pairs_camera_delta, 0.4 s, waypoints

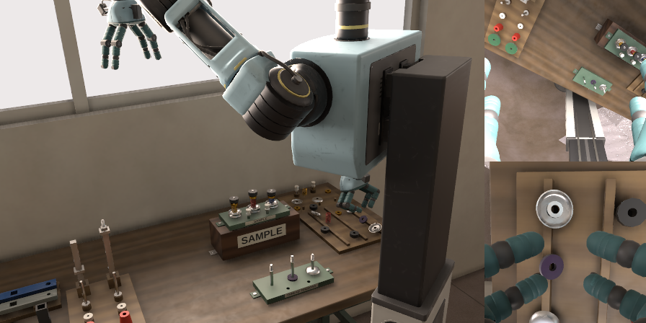R 382 161 1451, 34 94 3, -88 33 -33, 27, tips 19 -21 109, 19 22 109, -19 22 109, -19 -21 109. L -264 -246 1102, 5 93 37, 59 -33 73, 112, tips 19 66 131, 19 -66 131, -19 -66 131, -19 66 131. Base. Camera 777, -5 -93 -37

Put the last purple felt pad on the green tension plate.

R: position x=+10 y=-10 z=+5 rotation rx=-11.0 ry=-26.2 rz=-23.8 thumb thumb_x=+0 thumb_y=+0 thumb_z=+0 index index_x=+0 index_y=+0 index_z=+0 middle middle_x=+0 middle_y=+0 middle_z=+0 ring ring_x=+0 ring_y=-1 ring_z=+0 | L: position x=+0 y=+0 z=+0 | base forward=+0 left=+0 turn_left=+0.0
